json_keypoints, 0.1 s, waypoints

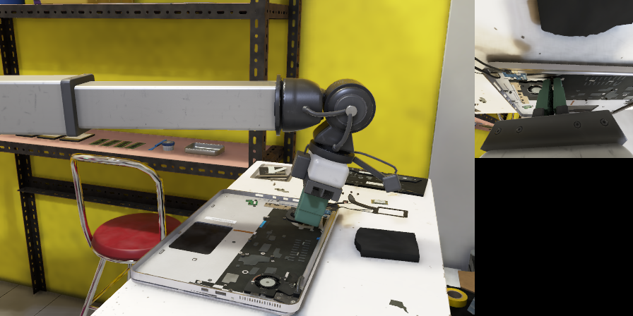R 423 936 28, -12 -24 -96, 90 -43 0, 5. Camera 1028 590 324, -90 33 -28, 35 94 1
{"arm": {"points": [436.6, 965.1, 143.3, 411.5, 941.6, 27.7, 433.6, 931.1, 27.6]}}

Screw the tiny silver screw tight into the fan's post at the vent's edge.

{"arm": {"points": [447.7, 949.8, 143.4, 413.0, 958.3, 28.1, 417.3, 932.9, 27.8]}}
